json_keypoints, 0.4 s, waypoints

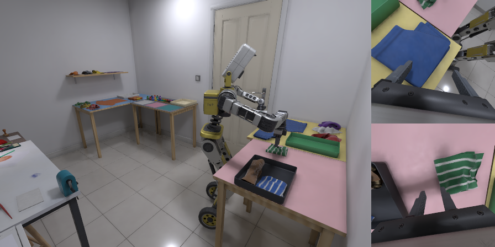R 411 -126 857, 0 0 -100, 35 94 0, 36. L 335 310 850, 1 -55 -84, -100 -2 0, 100. Base. Camera 133 -1393 1429, -27 90 -34, 96 28 -2
{"right": {"points": [411.0, -125.2, 976.7, 401.2, -152.2, 856.9, 420.7, -99.3, 856.6]}, "left": {"points": [334.4, 375.5, 950.2, 275.2, 308.9, 849.9, 395.2, 310.8, 849.6]}, "base": [0.0, 0.0, 0.000]}

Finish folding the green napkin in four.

{"right": {"points": [415.9, -99.7, 934.7, 409.2, -120.8, 813.4, 428.3, -67.9, 816.2]}, "left": {"points": [334.3, 375.5, 950.1, 275.1, 308.9, 849.9, 395.1, 310.8, 849.6]}}
